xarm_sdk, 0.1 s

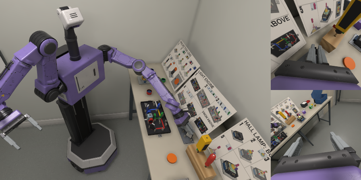R 245 -474 325, 87 2 -50, -4 -99 -11, 94. L 832 132 91, 80 -13 -59, -16 -99 0, 11. Base. Camera 817 -581 1000, -36 63 -69, 85 53 5
right.set_servo_cartesian([245.3, -473.8, 325.3, -167.6, -59.3, -13.0])
right.set_gripper_position(850)
left.set_servo_cartesian([831.9, 132.2, 90.7, -179.9, -53.8, -9.2])
left.set_gripper_position(97)
base.move(0.0, 0.0, 0.0)

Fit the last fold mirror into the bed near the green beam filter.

right.set_servo_cartesian([244.7, -473.7, 325.5, -167.6, -59.3, -13.0])
left.set_servo_cartesian([818.5, 130.7, 135.6, -179.9, -53.8, -15.6])
left.set_gripper_position(0)
base.move(-0.1, 0.0, 0.0)
